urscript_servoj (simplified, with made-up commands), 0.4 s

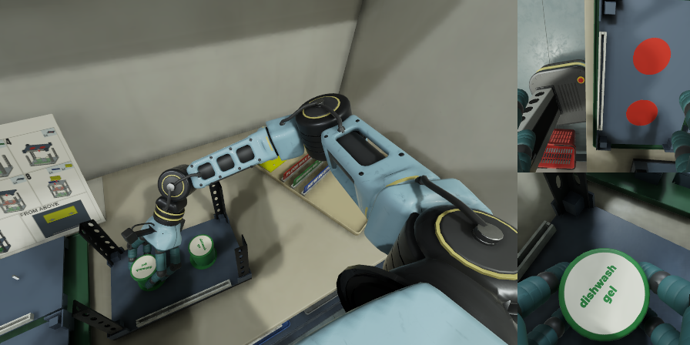R joints 83 34 -109 93 -59 44 -155, 435 6 905, -16 62 -77, 97 25 0, 44, tips 19 -30 131, 19 31 131, -19 30 131, -19 -29 131. L joints 99 101 -89 124 -81 98 14, 333 399 1056, -1 -9 -100, 99 -17 0, 112, tips 19 66 131, 19 -66 131, -19 -66 131, -19 66 131. Torso joints 742. Base. Head -39 46. Camera 116 -49 1443, 54 -44 -72, -63 -78 0
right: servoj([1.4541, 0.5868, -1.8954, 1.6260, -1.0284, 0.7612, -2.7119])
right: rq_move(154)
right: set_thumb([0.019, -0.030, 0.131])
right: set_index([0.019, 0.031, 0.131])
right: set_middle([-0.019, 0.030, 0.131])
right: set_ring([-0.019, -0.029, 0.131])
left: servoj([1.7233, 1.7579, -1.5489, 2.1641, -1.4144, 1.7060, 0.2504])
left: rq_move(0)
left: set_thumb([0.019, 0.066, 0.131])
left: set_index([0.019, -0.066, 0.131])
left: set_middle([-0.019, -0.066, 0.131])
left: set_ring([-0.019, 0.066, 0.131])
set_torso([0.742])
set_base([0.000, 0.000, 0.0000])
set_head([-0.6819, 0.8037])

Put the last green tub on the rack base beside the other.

right: servoj([1.4525, 0.5879, -1.8950, 1.6257, -1.0276, 0.7615, -2.7139])
right: rq_move(118)
right: set_thumb([0.019, -0.038, 0.131])
right: set_index([0.019, 0.039, 0.131])
right: set_middle([-0.019, 0.038, 0.131])
right: set_ring([-0.019, -0.038, 0.131])
set_base([0.000, 0.000, -0.0002])
